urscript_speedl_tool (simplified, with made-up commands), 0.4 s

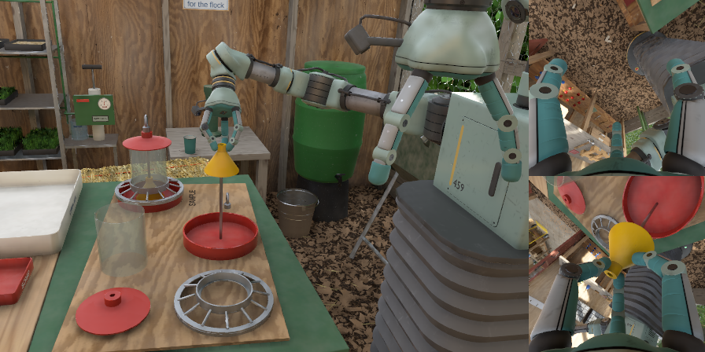R -89 344 1034, 4 81 -59, 89 24 39, 29, tips 0 -18 146, 29 17 147, -12 11 146. L 183 149 444, 0 100 0, -15 0 99, 142, tips 0 82 147, 71 -41 147, -71 -41 147. Base. Camera 616, 2 37 93, 100 -5 0

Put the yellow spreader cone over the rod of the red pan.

right: speedl(in_tool([0.012, 0.006, 0.019, 0.00, 0.00, 0.00]), a=5)
right: rq_move(229)
right: set_thumb([0.000, 0.000, 0.000])
right: set_index([0.000, 0.000, 0.000])
right: set_middle([0.000, 0.000, 0.000])
left: speedl(in_tool([0.000, 0.000, 0.000, 0.00, 0.00, 0.00]), a=5)
left: rq_move(0)
left: set_thumb([0.000, 0.000, 0.000])
left: set_index([0.000, 0.000, 0.000])
left: set_middle([0.000, 0.000, 0.000])
set_base([0.000, 0.000, 0.000])
